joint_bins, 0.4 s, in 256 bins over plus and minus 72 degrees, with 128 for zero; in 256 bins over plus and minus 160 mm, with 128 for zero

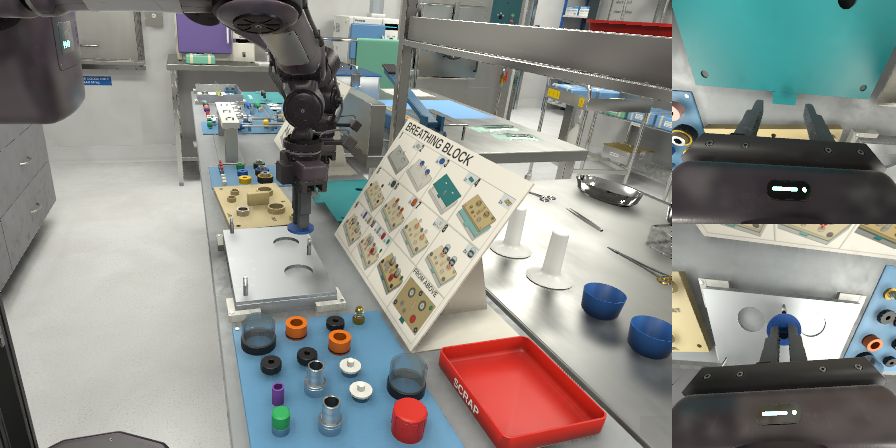R joints 93 10 -113 83 -68 6 -27, 487 -14 956, 0 0 -100, 19 -98 0, 12. L joints 90 29 -124 57 -61 18 -57, 602 293 917, 0 0 -100, 0 -100 0, 56. Torso joints 835. Base. Camera 297 -837 1321, 27 87 -40, 96 -28 6

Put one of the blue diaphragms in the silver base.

121 111 128 114 130 127 129 0 128 128 128 128 128 128 128 130 128 128 128 128
